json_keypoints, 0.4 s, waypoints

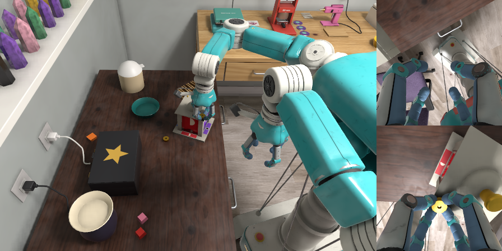R 407 -336 124, 0 0 -100, -84 -54 0, 15, tips 0 -14 122, 15 0 122, 0 14 123, -14 0 122. L 358 -42 262, 0 1 -100, 0 -100 -1, 49, tips 0 32 123, 31 0 123, 0 -31 123, -31 0 123. Camera 650 272 775, -20 -65 -73, -96 29 1
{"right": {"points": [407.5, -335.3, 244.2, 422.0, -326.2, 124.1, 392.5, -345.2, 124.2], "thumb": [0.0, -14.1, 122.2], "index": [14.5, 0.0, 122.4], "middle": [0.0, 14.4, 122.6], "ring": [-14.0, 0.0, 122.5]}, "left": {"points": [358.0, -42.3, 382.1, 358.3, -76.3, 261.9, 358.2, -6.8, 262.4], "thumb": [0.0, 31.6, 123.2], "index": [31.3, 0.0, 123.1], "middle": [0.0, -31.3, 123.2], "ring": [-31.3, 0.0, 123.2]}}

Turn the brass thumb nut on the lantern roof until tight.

{"right": {"points": [407.7, -336.3, 245.4, 416.9, -339.3, 125.4, 397.6, -333.7, 125.4], "thumb": [0.0, 9.8, 105.9], "index": [-18.1, 0.0, 96.6], "middle": [0.0, -19.5, 96.2], "ring": [19.1, 0.0, 96.1]}, "left": {"points": [358.4, -41.1, 381.6, 358.4, -76.0, 261.6, 358.3, -6.2, 261.6], "thumb": [0.0, 31.2, 122.8], "index": [31.5, 0.0, 123.3], "middle": [0.0, -31.5, 123.3], "ring": [-31.5, 0.0, 123.3]}}
